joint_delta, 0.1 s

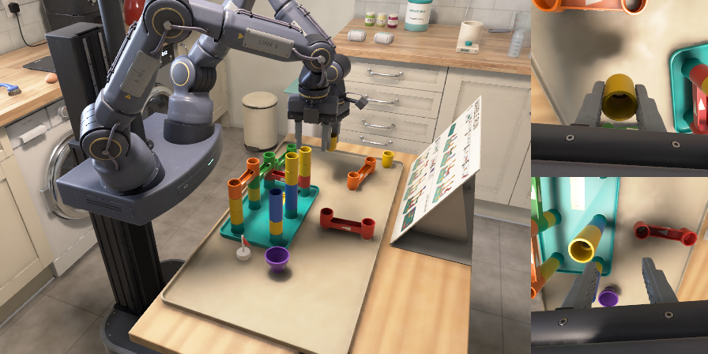R joints -34 44 -8 75 -13 71 -68, 505 -2 244, 0 0 -100, 98 19 0, 49. L joints -10 37 -16 95 -14 48 -12, 496 234 130, 0 0 -100, -31 -95 0, 32. Torso joints 564. Base. Camera 772 -901 761, -33 77 -55, 92 39 -2

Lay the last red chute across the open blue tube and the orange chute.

R558556551431462509247493 L422460502518499549566490 B500500500
